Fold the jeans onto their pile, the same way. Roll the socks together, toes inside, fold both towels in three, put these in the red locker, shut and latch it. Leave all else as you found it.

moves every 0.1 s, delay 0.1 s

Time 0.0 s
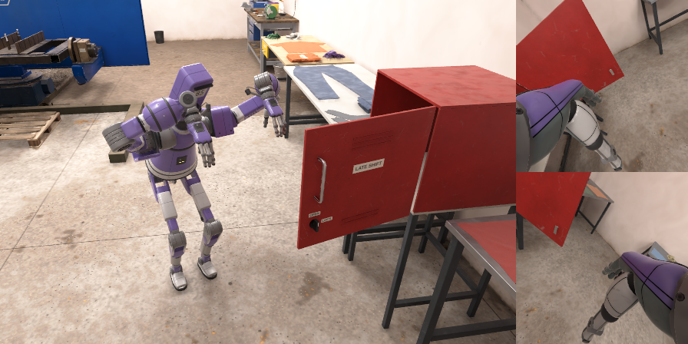C530 R455662569500600500551500414096t515488623i521606624m504606625r487607622e376639564 L521662635500600500449500586096t515512623i521394624m504394625r487393622e519651720

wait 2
B500502503
B500505506
B500508509
B501510511
B501512514
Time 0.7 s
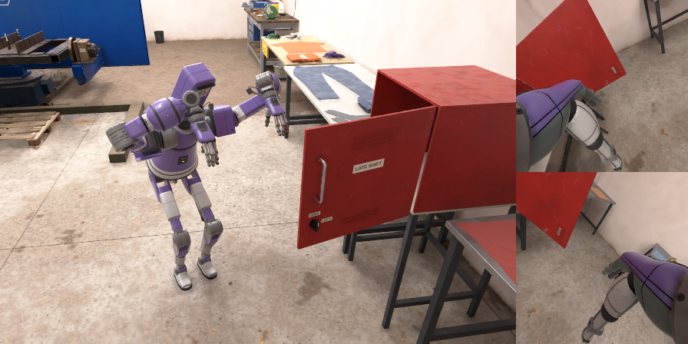C530 R461662572500600500553500415096t515488623i521606624m504606625r487607622e382639564 L525661639500600500447500585096t515512623i521394624m504394625r487393622e520651724

B501514516
B500517519
B500519522
B500521524
B501523527
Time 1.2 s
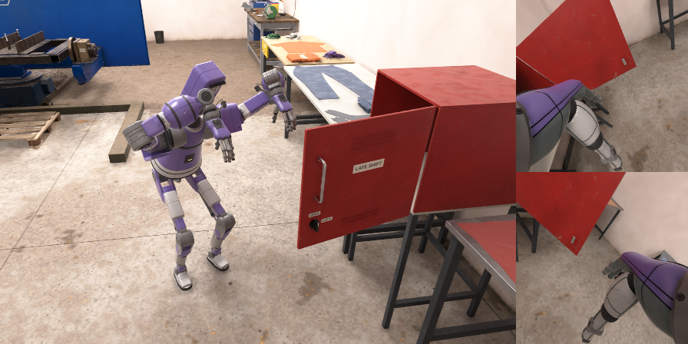C530 R476662581500600500559500419096t515488623i521606624m504606625r487607622e398639568 L535661653500600500441500581096t515512623i521394624m504394625r487393622e525651738

B501525528
B501527531
B501529533
B500530535
B500532536
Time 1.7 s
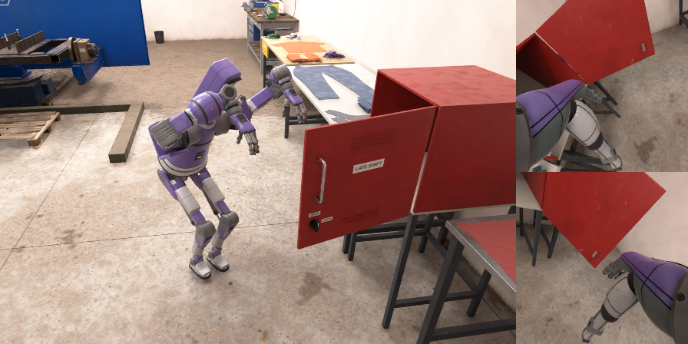C530 R500662598500600500568500427096t515488623i521606624m504606625r487607622e424639576 L550662677500600500432500573096t515512623i521394624m504394625r487393622e529651759

B501533538
B501535540
B500537542
B500538543
B500539545
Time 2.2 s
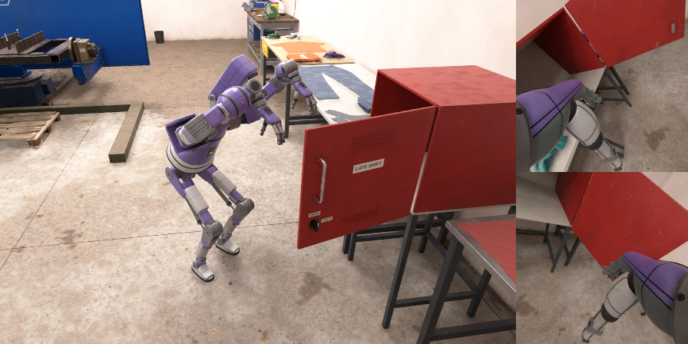C530 R526662624500600500578500438096t515488623i521606624m504606625r487607622e455639590 L564662709500600500422500562096t515512623i521394624m504394625r487393622e532651788

B501539545
B501540546
B500540546
B500541547
B500541547
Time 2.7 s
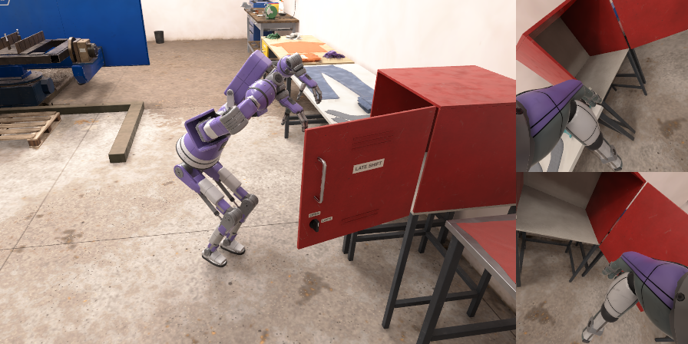C530 R552662658500600500588500452096t515488623i521606624m504606625r487607622e487639612 L575662748500600500412500548096t515512623i521394624m504394625r487393622e529651820

B501540546
B501541547
B500541547
B500541547
B500540546
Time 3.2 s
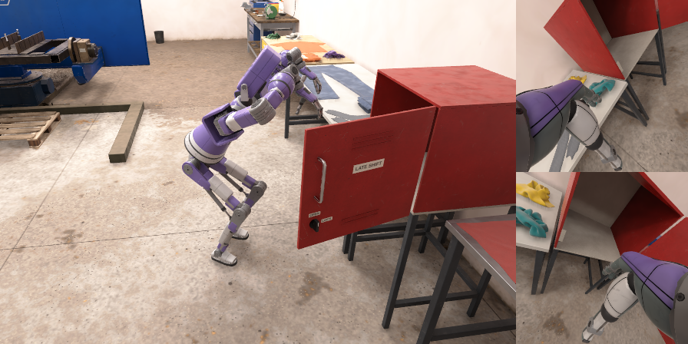C530 R572662696500600500595500468096t515488623i521606624m504606625r487607622e515639640 L578662789500600500405500532096t515512623i521394624m504394625r487393622e521651851

B500540546
B501539545
B501538543
B501537542
B500535540
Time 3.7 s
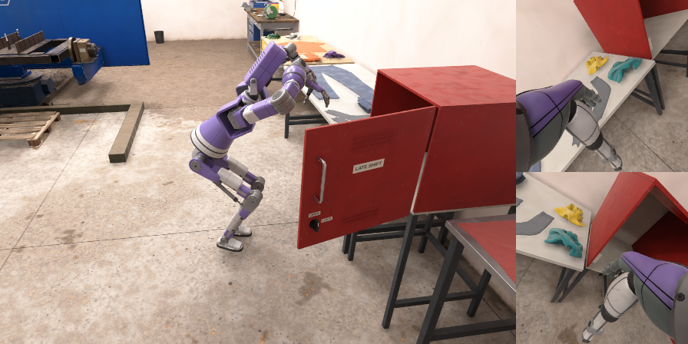C530 R584662735500600500599500484096t515488623i521606624m504606625r487607622e538639670 L575662827500600500401500516096t515512623i521394624m504394625r487393622e508652880

B500534539
B500533538
B501532536
B501530535
B501528532
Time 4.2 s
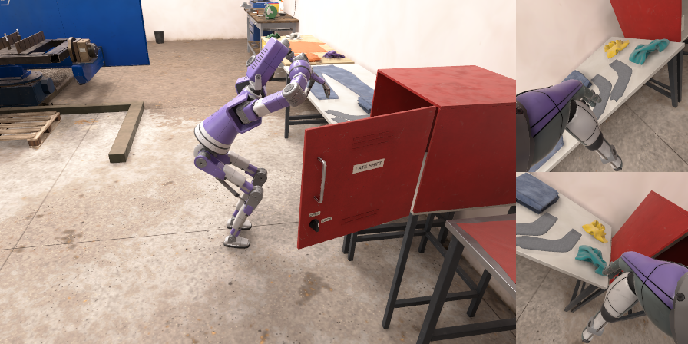C530 R589662768500600500600500498096t515488623i521606624m504606625r487607622e552639698 L568662859500600500400500502096t515512623i521394624m504394625r487393622e494651902

B500526530
B500524527
B501522526
B501520523
B501518521
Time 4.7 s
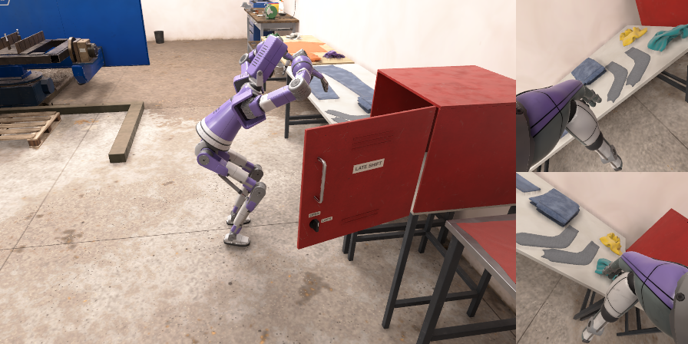C530 R590662793500600500600500508096t515488623i521606624m504606625r487607622e560639719 L559662881500600500400500492096t515512623i521394624m504394625r487393622e482651916

B500515517
B500513515
B500511512
B501508510
B501506507
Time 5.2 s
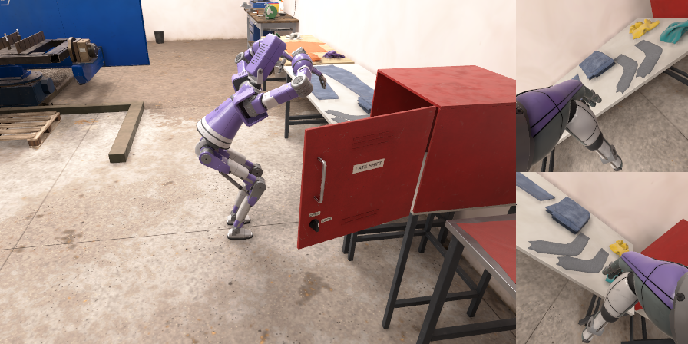C530 R589662806500600500599500513096t515488623i521606624m504606625r487607622e563639731 L554662892500600500401500487096t515512623i521394624m504394625r487393622e475651923

B500504504
hold
hold
hold
hold
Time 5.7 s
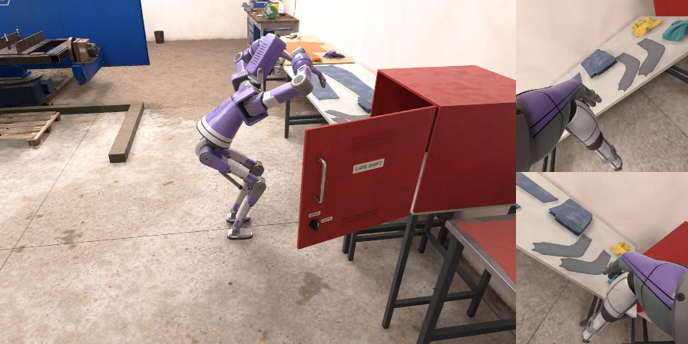C530 R589662808500600500599500514096t515488623i521606624m504606625r487607622e564639732 L553661894500600500401500486096t515512623i521394624m504394625r487393622e474651924

hold
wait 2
B501503500
B502506500
B503508500
B504511500
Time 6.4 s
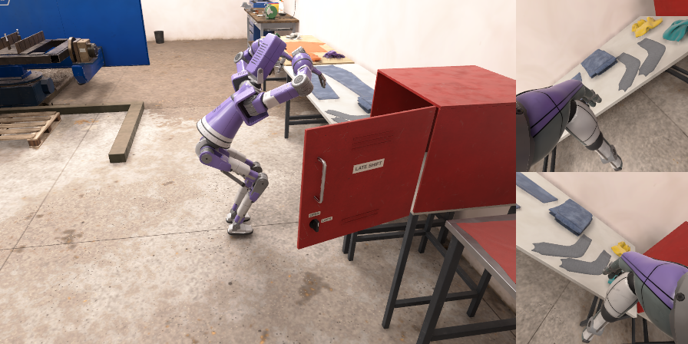C530 R589662809500600500599500514096t515488623i521606624m504606625r487607622e564639735 L554662895500600500401500486096t515512623i521394624m504394625r487393622e474651926

B504513500
B505516500
B506518500
B507521500
B508523500
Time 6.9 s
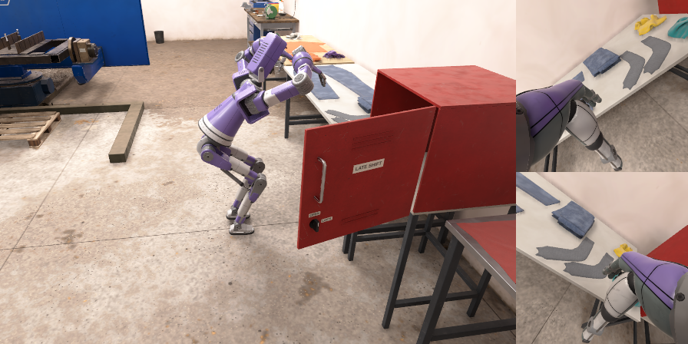C530 R591662818500600500599500514096t515488623i521606624m504606625r487607622e566639744 L555661904500600500401500486096t515512623i521394624m504394625r487393622e476651936

B509525500
B509527500
B509529500
B510531500
B511533500
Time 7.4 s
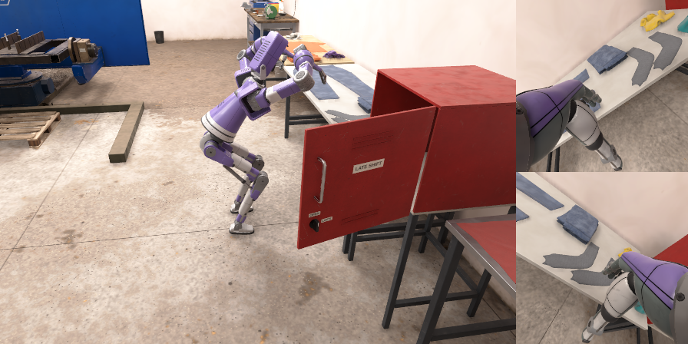C530 R594662832500600500599500514096t515488623i521606624m504606625r487607622e569639759 L558661918500600500401500486096t515512623i521394624m504394625r487393622e479651951

B512534500
B512535500
B512536500
B513538500
B514540500
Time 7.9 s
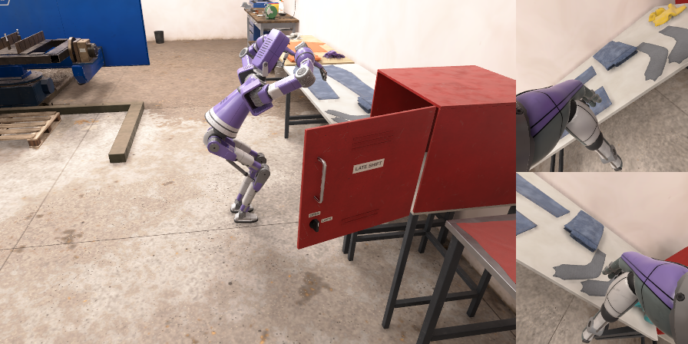C530 R597662852500600500599500514096t515488623i521606624m504606625r487607622e572639779 L562661938500600500401500486096t515512623i521394624m504394625r487393622e483651971

B513540500
B513540500
B514540501
B514541501
B514541500
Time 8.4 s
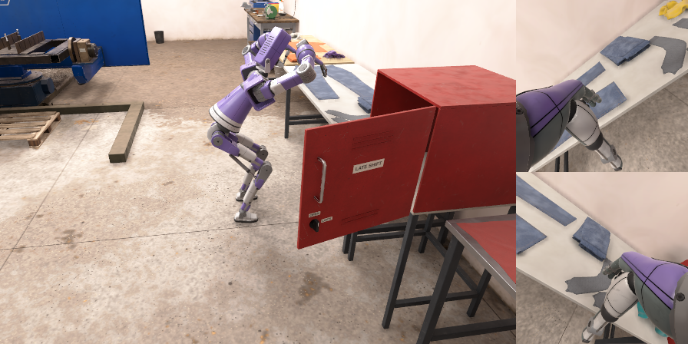C530 R601662874500600500599500514096t515488623i521606624m504606625r487607622e577639802 L566661960500600500401500486096t515512623i521394624m504394625r487393622e487651993

B514541500
B514540500
B513540500
B513539500
B513539500
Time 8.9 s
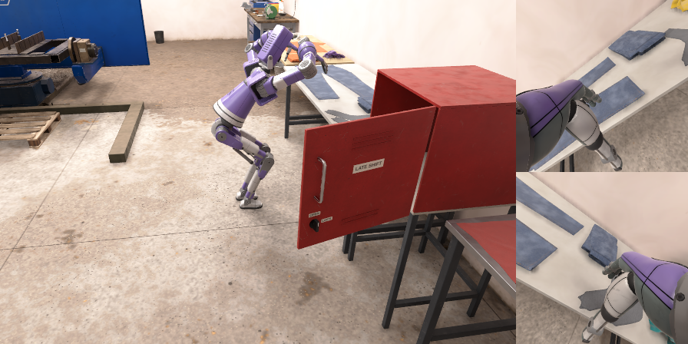C530 R606662897500600500599500514096t515488623i521606624m504606625r487607622e581639824 L570662983500600500401500486096t515512623i521394624m504394625r487393622e491651999

B513538500
B512537500
B512536500
B511533500
B511532500
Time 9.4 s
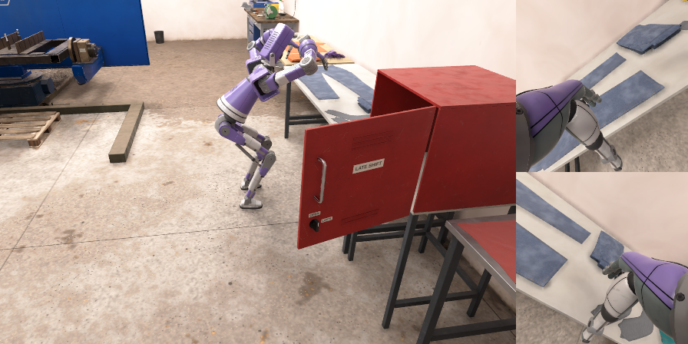C530 R609662918500600500599500514096t515488623i521606624m504606625r487607622e585639844 L574662999500600500401500486096t515512623i521394624m504394625r487393622e494651999

B511531500
B510529500
B509527500
B508525500
B507523500
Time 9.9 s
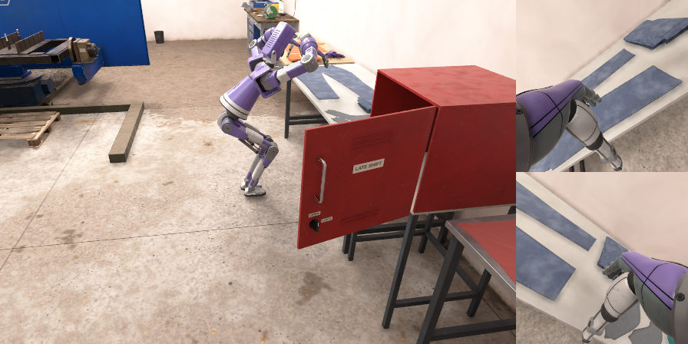C530 R613662934500600500599500514096t515488623i521606624m504606625r487607622e588639860 L577662999500600500401500486096t515512623i521394624m504394625r487393622e497651999

B507520500
B506518500
B506516500
B505513500
B504511500
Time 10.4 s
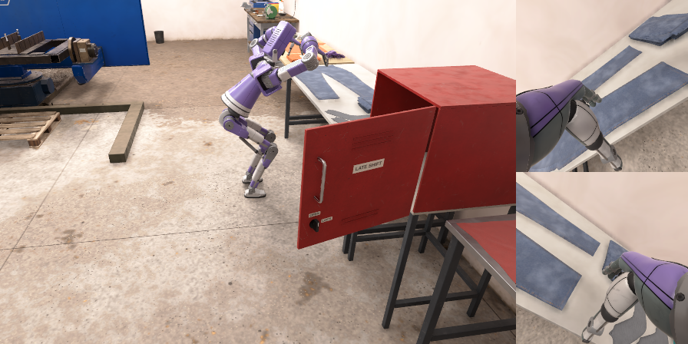C530 R615662944500600500599500514096t515488623i521606624m504606625r487607622e590639869 L579662999500600500401500486096t515512623i521394624m504394625r487393622e499651999

B502508500
B501506500
hold
hold
hold
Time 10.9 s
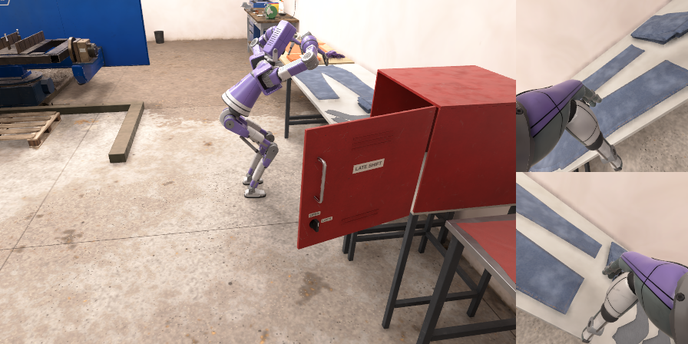C530 R615662947500600500599500514096t515488623i521606624m504606625r487607622e590639872 L579662999500600500401500486096t515512623i521394624m504394625r487393622e500651999

hold
R499501501500499501500
R497504504502498502500
R495507507503497505500e501503498
R492510510505495508500e502505498
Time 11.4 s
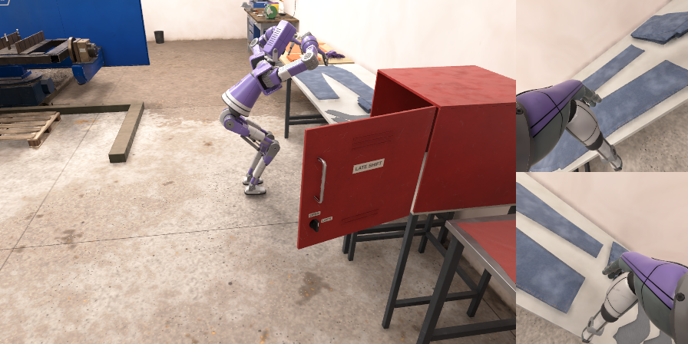C530 R614663948498600502599502516096t515488623i521606624m504606625r487607622e590640872 L579662999500600500401500486096t515512623i521394624m504394625r487393622e500651999

R488512513507493510500e502506496
R484514516509492513500e503509495
R480514518511492515500e503510495
R476513521514491518500e503511494
R473510522516491521500e503512493
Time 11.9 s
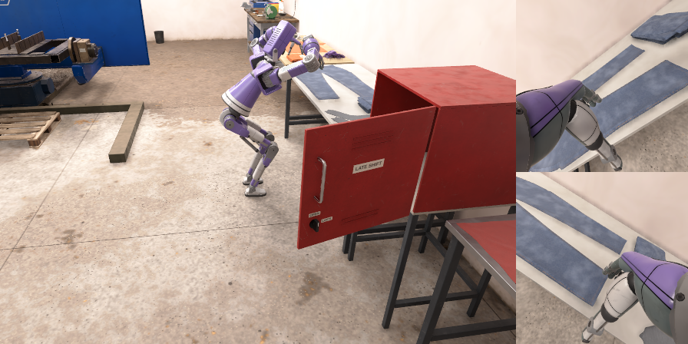C530 R605670957474595516593520531096t515488623i521606624m504606625r487607622e592644870 L579662999500600500401500486096t515512623i521394624m504394625r487393622e500651999

R470505523518491523500e504515493
R467499524521493526500e504517493
R468492524523495529500e503518490
R472484523525497531500e503519491
R478474522528501534500e502521489
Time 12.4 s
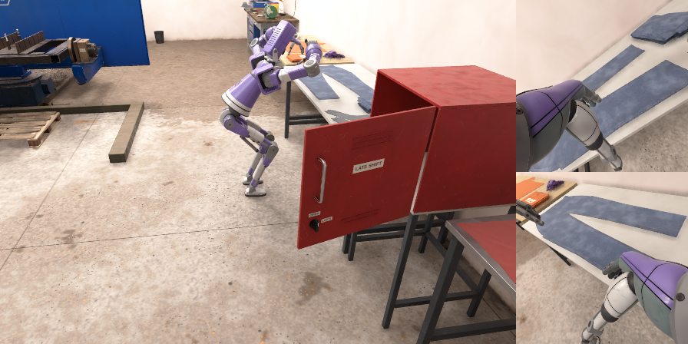C530 R587668971433563539572543554096t515488623i521606624m504606625r487607622e593653866 L579662999500600500401500486096t515512623i521394624m504394625r487393622e500651999

R487466519528505536500e502523489
R500460515528509538500e501523490
R516454511529513541500e500522489
R535450505528518544500e499521489
R552451498526521545500e499520491
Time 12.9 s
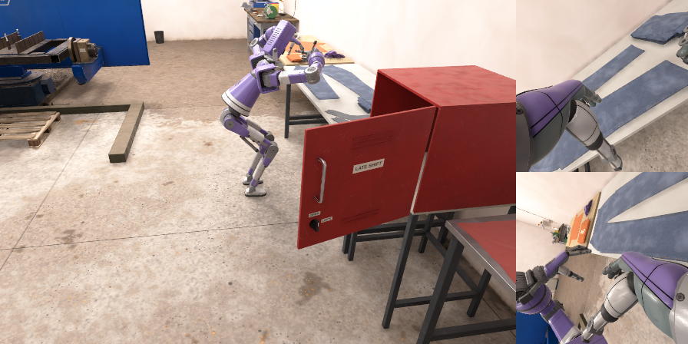C530 R586645980425484564549551571096t515488623i521606624m504606625r487607622e594663861 L579661999500600500401500486096t515512623i521394624m504394625r487393622e500651999

R568456490525524547500e499521492
R579466481523526548500e499520494
R589483471521528552500
R589504464518527552500e497519492
R587524458516527553500e497520493
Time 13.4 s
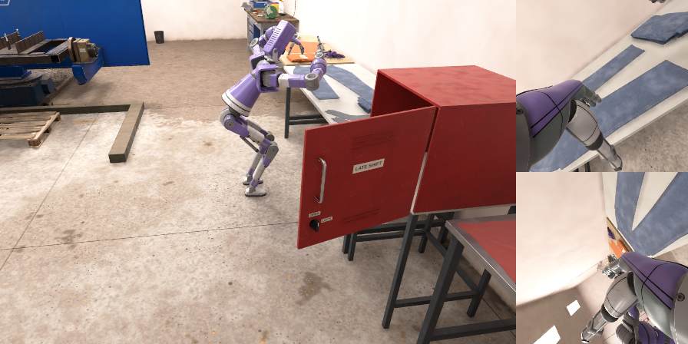C530 R629626970503420560534557574096t515488623i521606624m504606625r487607622e593673857 L579662999500600500401500486096t515512623i521394624m504394625r487393622e500651999

R580546455512527554500e497519494
R570562448511527555500e496517494
R561572437514528558500e494515491
R554572420522532561500e493512490
R543561408531536557500e491508487
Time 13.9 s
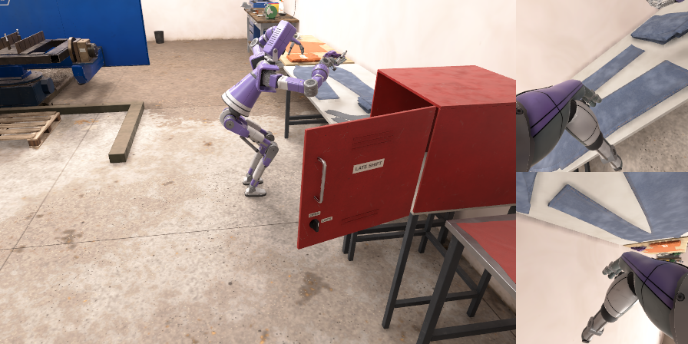C530 R670656940591462517510560579096t515488623i521606624m504606625r487607622e590682853 L579662999500600500401500486096t515512623i521394624m504394625r487393622e500651999

R530545407537537548500e490504486
R518531414538537538500e490501486
R509525422537536532500
R501522430536535527500
R495520437534534524500
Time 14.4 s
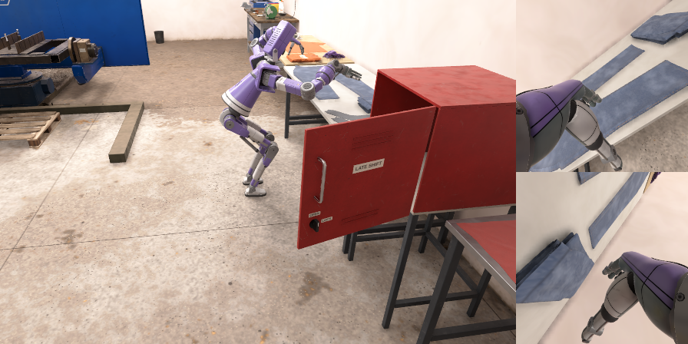C530 R681680892578547460538514591096t515488623i521606624m504606625r487607622e585683845 L579662999500600500401500486096t515512623i521394624m504394625r487393622e500652999

R491517445531532522500
R488515451530532520500
R487512459527529517500
R486510464525527515500
R486509469522524513500
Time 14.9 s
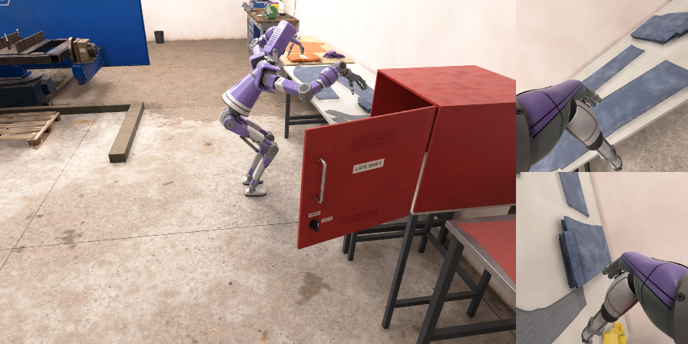C530 R673690866530590468582493556096t515488623i521606624m504606625r487607622e580683840 L579662999500600500401500486096t515512623i521394624m504394625r487393622e500651999

R487507475519521511500
R488505479517519510500
R490503483513516509500
R491503487511512507500
R493502490508510505500
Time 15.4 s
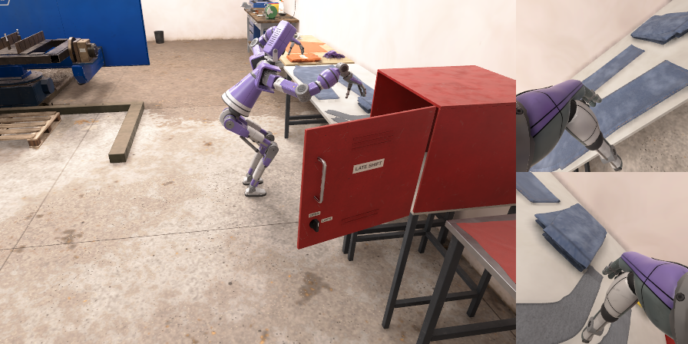C530 R666694855504600493598497522096t515488623i521606624m504606625r487607622e577683838 L579662999500600500401500486096t515512623i521394624m504394625r487393622e500651999

R496501493505506503500
R498500496503503502500
hold
hold
L508505506t500499500i500501500m500501500r500501500
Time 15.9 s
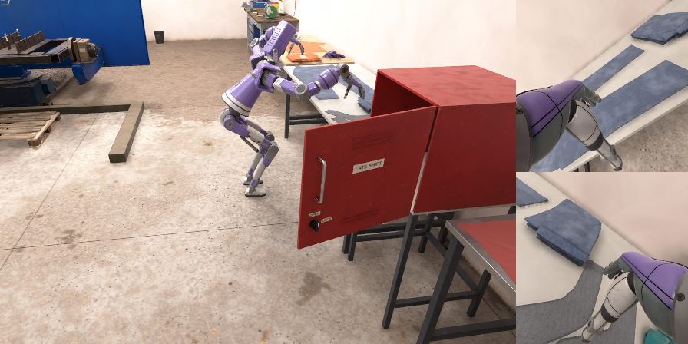C530 R664694852500600500599500514096t515488623i521606624m504606625r487607622e577683837 L579662999500600500401500486096t515512623i521394624m504394625r487393622e500651999

L518511512t500494502i500503501m500502500r500505500
L526517518t500476505i500514504m500510501
L531520522t500495501i500505501m500504500r500503500
L534522524m500499500r500503500
L535522524t500498500i499500500m500500499r500505500
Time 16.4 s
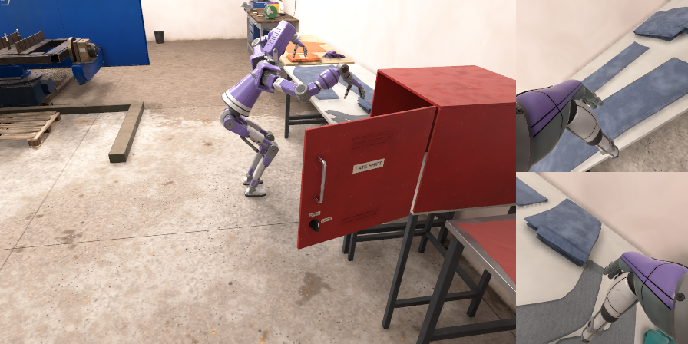C530 R664694853500600500599500514096t515488623i521606624m504606625r487607622e577683837 L591669999499600500401499486082t515499626i521405627m504400626r488398622e504651999

L534522523t500503499i500493498r500502500
L533521524t500500499i500498498m500505500r500505500
L533521524i501503498m500506500r500505500
L534521524t500498499r500505500
L534521523t500497500i500504498m500505500r500504500
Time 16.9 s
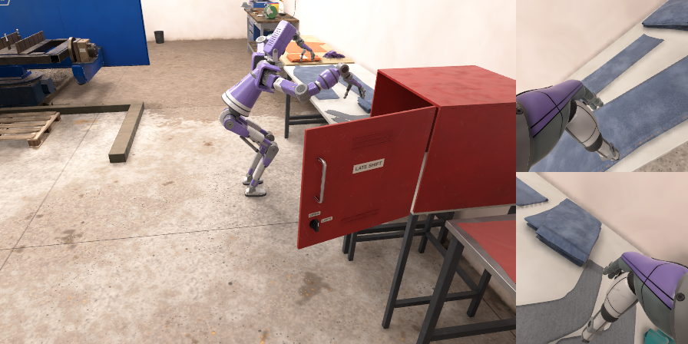C530 R664694853500600500599500514096t515488623i521606624m504606625r487607622e577683837 L609681999499600500401499486081t515501625i521407627m504405625r488406622e514645999

L535522524t500496500i500500499m500505500r500505500
L534522524t500495500i500505500m500505500r500505500
L533521523i500505500m500505500r500505500
L528516519t500496500i500505500m500504500
L520512514t500496500m500501500
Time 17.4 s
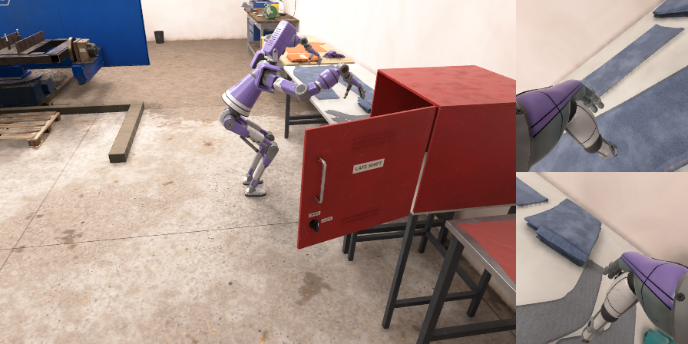C530 R664694853500600500599500514096t515488623i521606624m504606625r487607622e577683837 L627692999499600500401499486068t515495624i521413625m504412625r488413622e530644999

L510506507t501482499i500509500m500505500
Lt500498500i500502500m500501500
L501499500500500499500t500503500i500498500
hold
hold
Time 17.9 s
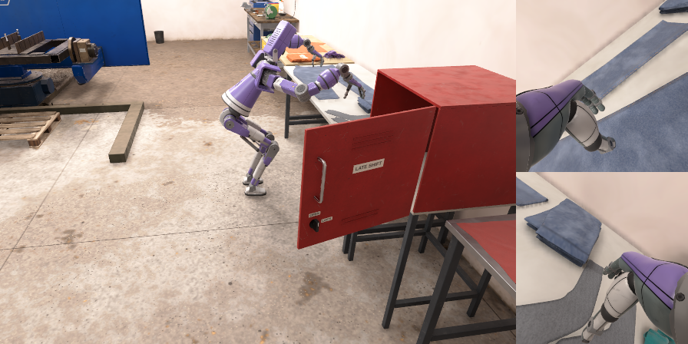C530 R664694853500600500599500514096t515488623i521606624m504606625r487607622e577683837 L631694999500600500401500486060t515490625i521416625m504415625r488414622e533645999

B501502500
Lt500501500 B503504500
B505507500
B507510500
B509514500
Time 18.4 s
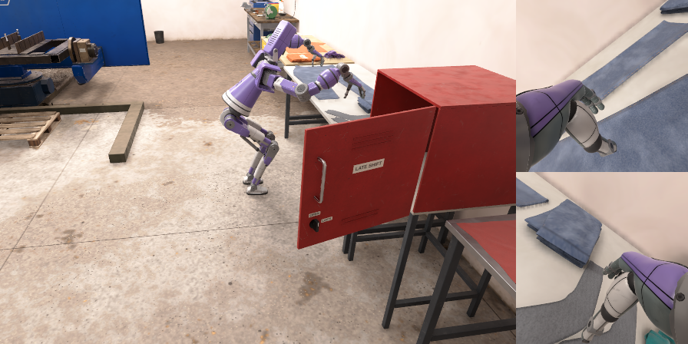C530 R665694855500600500599500514096t515488623i521606624m504606625r487607622e578683840 L632694999500600500401500486062t515492624i521415625m504414625r488414622e534645999

R500500501 B511516500
B513519501
B515522501
B516524500
B518526500
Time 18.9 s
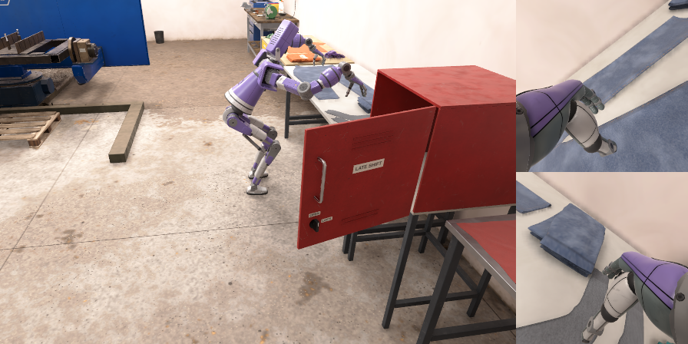C530 R670694866500600500599500514096t515488623i521606624m504606625r487607622e584683852 L637694999500600500401500486062t515492624i521415625m504414625r488414622e540645999

B519528500
B521531501
B522532501
B524534501
B525536500
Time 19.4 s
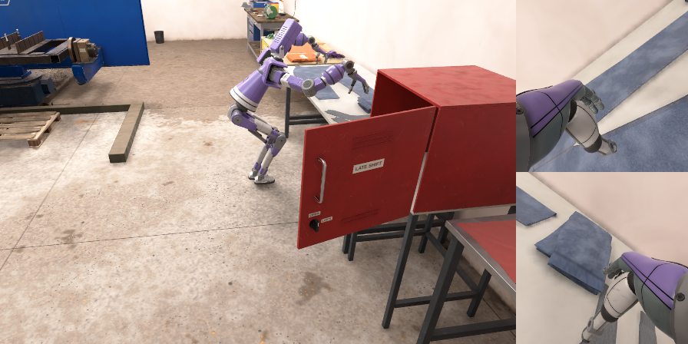C530 R679694884500600500599500515096t515488623i521606624m504606625r487607622e593683870 L645694999500600500401500486062t515492624i521415625m504414625r488414622e548645999

B525538500
B526538500
B527539501
B528540501
B527540501
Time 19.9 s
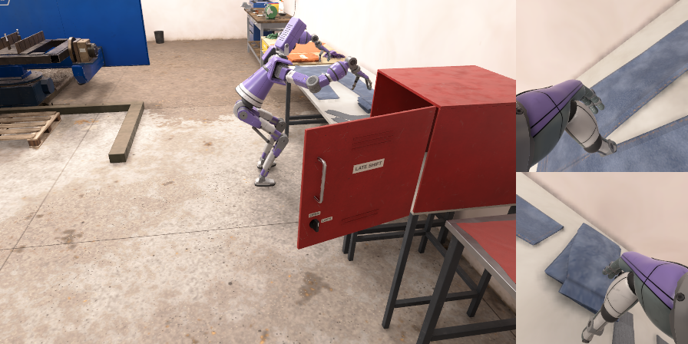C530 R690694906500600500599500515096t515488623i521606624m504606625r487607622e604683892 L656694999500600500401500486062t515492624i521415625m504414625r488414622e559645999

B527541500
B528541500
B527540500
B527539501
B526539501
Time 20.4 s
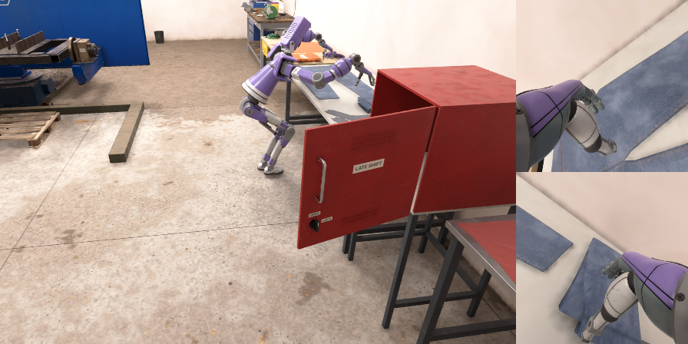C530 R702694930500600500599500515096t515488623i521606624m504606625r487607622e616683916 L667694999500600500401500485062t515492624i521415625m504414625r488414622e570645999

B526538501
B525537500
B524535500
B523534500
B522532501
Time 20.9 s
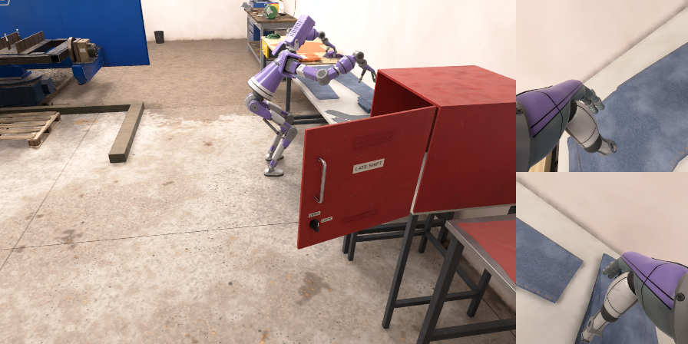C530 R712694952500600500599500515096t515488623i521606624m504606625r487607622e626683937 L677694999500600500401500485062t515492624i521415625m504414625r488414622e580645999

B521530501
B519528501
B517525500
B516523500
B515521500
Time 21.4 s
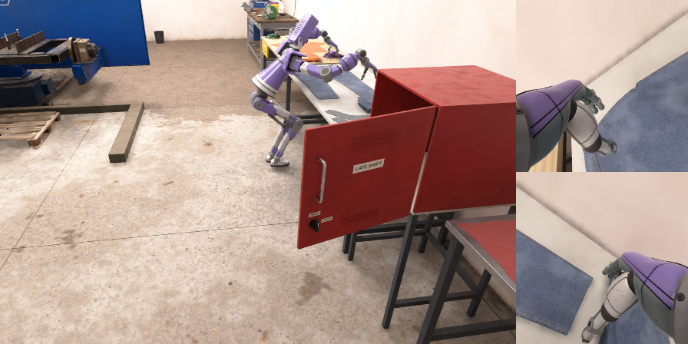C530 R720694968500600500599500515096t515488623i521606624m504606625r487607622e634683953 L685694999500600500401500485062t515492624i521415625m504414625r488414622e588645999

B512518500
B510515500
B508512500
B506509500
B505507500
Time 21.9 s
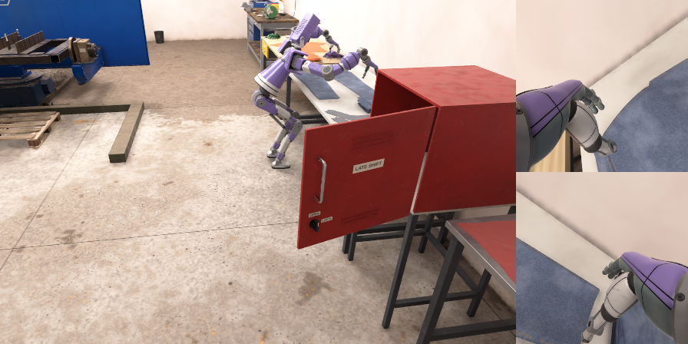C530 R725694978500600500599500515096t515488623i521606624m504606625r487607622e638683962 L689694999500600500401500485062t515492624i521415625m504414625r488414622e592645999

hold
hold
hold
R503503501t500502501i500498501m500498500r500498500 L503503498t500499500
R507507503t500508502i500496501r500494500 L506508498t500498500i500502500m500502500r500502500
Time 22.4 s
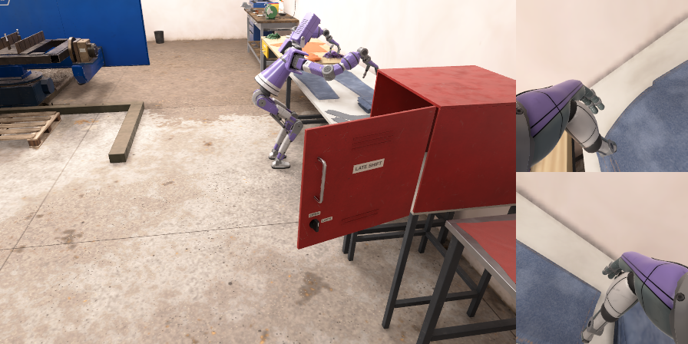C530 R725694979500600500599500515096t515488623i521606624m504606625r487607622e639683963 L690694999500600500401500485062t515492624i521415625m504414625r488414622e593645999

R510512505t500501500i500498500m500498500r500498500 L509512497t500493500i500504500
R512514505t500504500i500495500m500495500r500495500 L510513495t500498500i500502500r500502500
R512515504t500505500i500494500m500495500r500495500 L510514495t500494500i500504500m500502500r500502500
R511515504t500507500i500493500m500493500 L510515496t501487499i500508500m500505500r500503500
R511515504t500506500i500494500m500495500r500495500 L510515496t500499500i500501500m500501500r500502500
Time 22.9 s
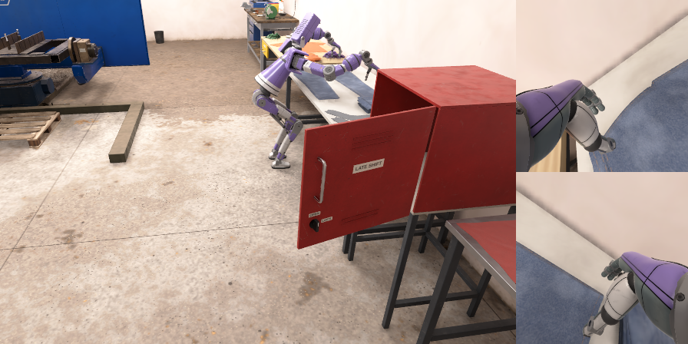C530 R731701981500600500599500515087t515496624i521597625m504600625r488598622e642685966 L695701999500600500401500485052t515485625i521420625m504417625r488417622e598646999

R510516504t500506500i500494500m500493500r500495500 L509515495i500499500m500502500r500502500
R509516504t500506500i500495500r500495500 L508516496
R508516503t500506500i500494500m500493500r500495500 L508516497t500501500i500501500m500503500r500502500
R508516502t500506500i500494500r500495500 L507516497m500502500
R508517502t500505500i500494500m500493500r500493500 L507516497t500498500i500502500m500502500r500502500
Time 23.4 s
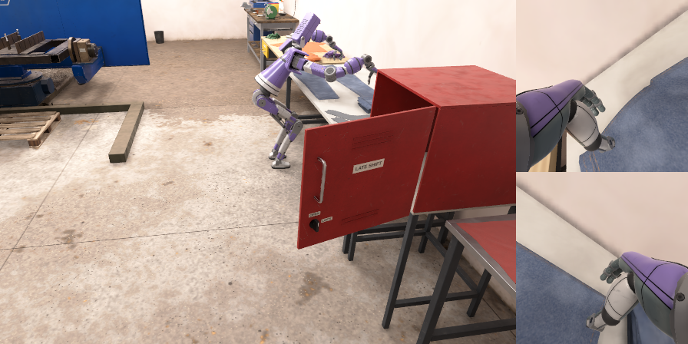C530 R736709983500600500599500515068t515506624i521587625m504590625r488591622e644688969 L700709999500600500401500485049t515485624i521421625m504421625r488420622e603648999

R507517502t500505500i500494500 L506517497t500494500i500503500r500502500
R506517502t500505500i500495500m500495500r500495500 L506517497t500499500i500501500
R505517501t500505500m500495500r500495500 L505517498
R505517501t500504500i500497500m500495500r500495500 L504517498
R504518501t500502500m500499500r500496500 L504518498500499500500
